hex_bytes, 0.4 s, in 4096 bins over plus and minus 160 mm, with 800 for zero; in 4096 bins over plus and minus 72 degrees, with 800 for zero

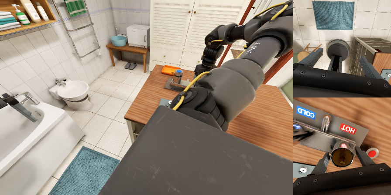R 358 454 586, 0 100 0, 99 0 16, 76. L -354 259 121, 0 100 0, 52 0 86, 110. Base. Head -59 46. Camera 543, 0 72 70, 100 0 0

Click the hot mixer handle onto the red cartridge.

7CB85F54B8037FE7D34E5800800800800800800000800800800800800
